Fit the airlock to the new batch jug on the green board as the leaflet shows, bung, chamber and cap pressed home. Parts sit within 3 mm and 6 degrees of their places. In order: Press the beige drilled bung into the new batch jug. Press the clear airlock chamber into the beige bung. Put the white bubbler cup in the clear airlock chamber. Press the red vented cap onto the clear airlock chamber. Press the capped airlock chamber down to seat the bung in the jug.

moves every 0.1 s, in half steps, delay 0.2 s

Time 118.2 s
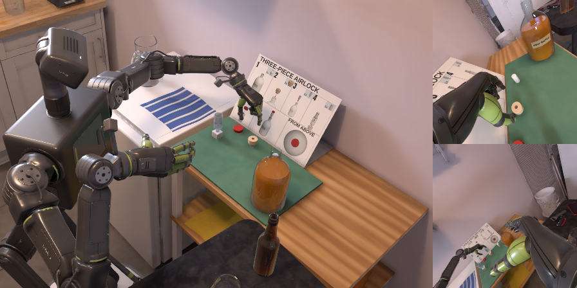C541 R482695474522532592597501476096t515488623i521606624m504606625r487607622l472604602e438746400 L554786614508599488424514563043t515493624i515414625m506456574r490460567l479461560e458743635

L515526494523528494500
L516524496523528494500
L512522496519524493500
L508522497514516496500
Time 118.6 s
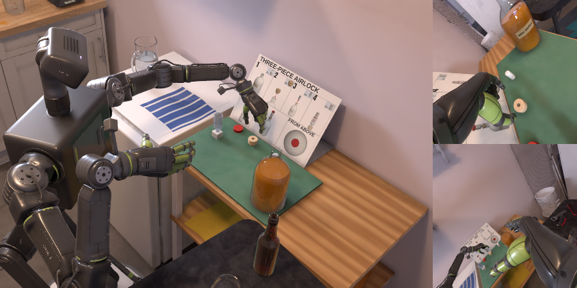C541 R482695474522532592597501476096t515488623i521606624m504606625r487607622l472604602e438746400 L558792613512599503440504580043t515493624i515414625m506456574r490460567l479461560e466748629

L502516498508508497500
L498508498504504497500
hold
hold
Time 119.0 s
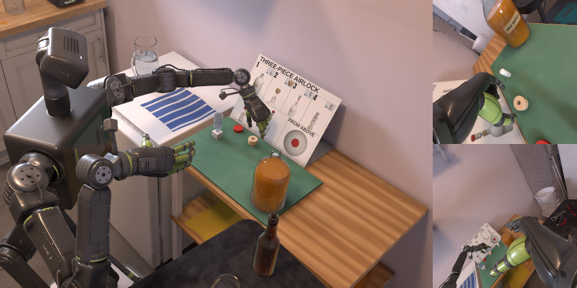C541 R482695474522532592597501476096t515488623i521606624m504606625r487607622l472604602e438746400 L559796613515599509447500585043t515493624i515414625m506456574r490460567l479461560e468750627

hold
L498496498
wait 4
L496496499
L496494499
L496494499
hold
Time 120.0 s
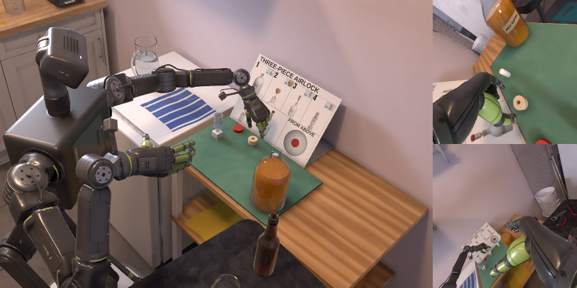C541 R482695474522532592597501476096t515488623i521606624m504606625r487607622l472604602e438746400 L559796613515598509447500585043t515493624i515414625m506456574r490460567l479461560e468750627

hold
L494510499t500495500i500504500
L490526500t500493500i500506500
L490536498
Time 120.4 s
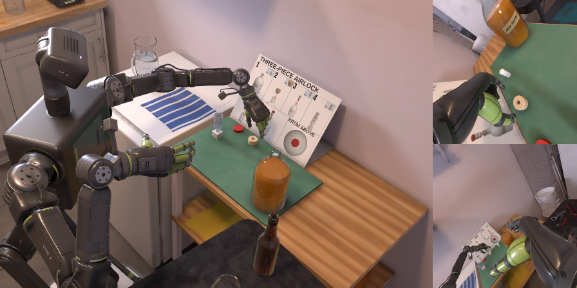C541 R482695474522532592597501476096t515488623i521606624m504606625r487607622l472604602e438746400 L559796613515598509447500585043t515493624i515414625m506456574r490460567l479461560e467750627

L494536499i500504500r500500499
L496534499t500488499i501513499m500500497r500500498l500500498
L498526498t500498500i500505500m500500499r500500499l501500500
L498514498t500501500i500499500m500501500
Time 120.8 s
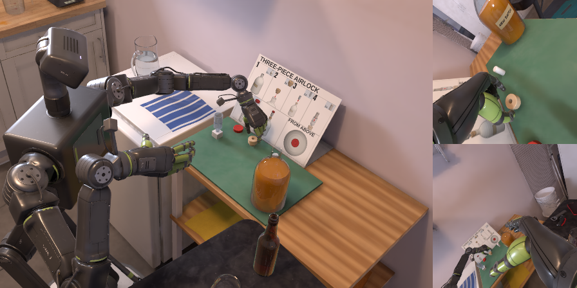C541 R482695474522532592597501476096t515488623i521606624m504606625r487607622l472604602e438746400 L558804613515599509447500585033t515486624i515420625m506456574r490460566l479461560e466752627

Lm500500502r500500501l500500501
hold
hold
L498498498t500495500i500505500
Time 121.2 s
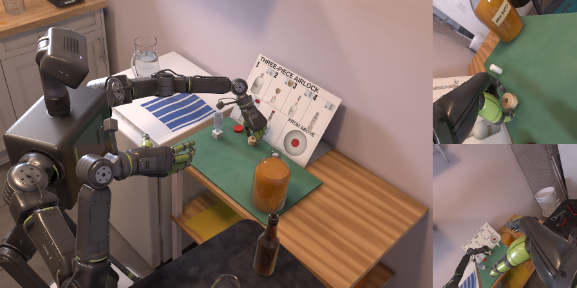C541 R482695474522532592597501476096t515488623i521606624m504606625r487607622l472604602e438746400 L558807613515598509447500585031t515485624i515421625m506456574r490460566l479461560e466754626

L500498498i500505500
hold
Lt500496500i500504500
Li500504500
Lt500497500i500504500
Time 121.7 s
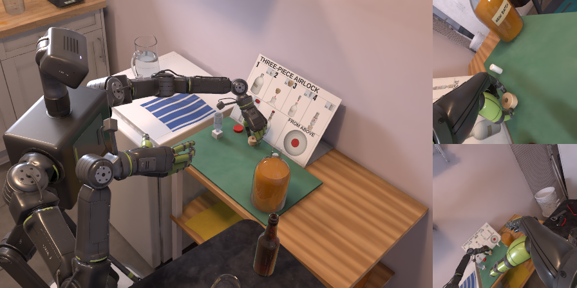C541 R482695474522532592597501476096t515488623i521606624m504606625r487607622l472604602e438746400 L558808613515598509447500585025t515481624i515426625m506456574r490460566l478461560e467754625

L498498498t500497500i500504500
L498496498t500501500i500504500
L498484498t501492499i501508499m500500499r500499499l501500499
L498470498t501482496i502516496m500500497r500500497l501500497
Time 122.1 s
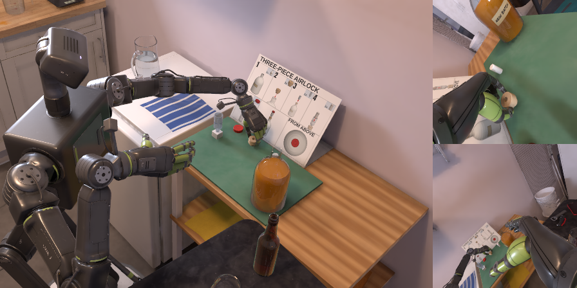C541 R482695474522532592597501476096t515488623i521606624m504606625r487607622l472604602e438746400 L558808613515598509447500585021t515479624i515429625m506456574r490460566l478461560e467754625

L498460498t502473492i503523492
L498454498t502475493m500500497r500500497
L498456498t502474493i503525492m500500497r500500497l501500497
L496466499m500500497r500500497
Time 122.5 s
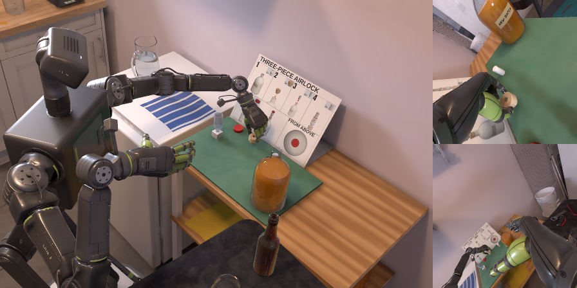C541 R482695474522532592597501476096t515488623i521606624m504606625r487607622l472604602e438746400 L558802613515598509447500585018t515477624i515431625m506456572r490460563l479461557e467751627

L496480501i504524492m500500497r500500497
L498490500m500500497r500500497l500500498
L498496498
Lm500500497r499499498l500499498
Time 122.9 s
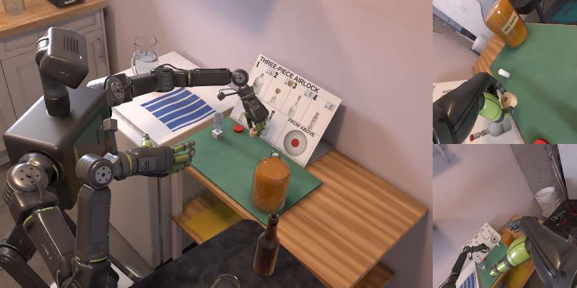C541 R482695474522532592597501476096t515488623i521606624m504606625r487607622l472604602e438746400 L558796613515598509447500585018t515477624i515431625m506456568r491460560l480461554e467750628

hold
Lm500500497r499499498
L498492498m500499498r500499499l500499499
L497476496500498500500
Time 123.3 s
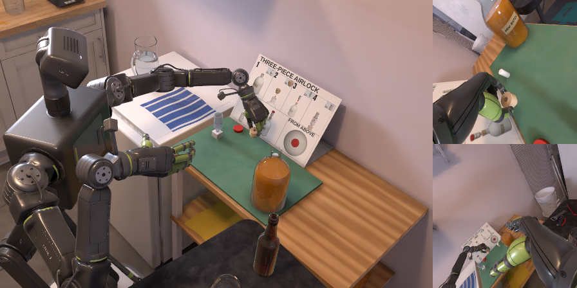C541 R482695474522532592597501476096t515488623i521606624m504606625r487607622l472604602e438746400 L558796613515598509447500585018t515477624i516431625m506456565r490460558l479460552e467750628

L497454492
L497424482498496500500m500500499r500499499l500499499
L499404470498492498500
L501398453498490498500
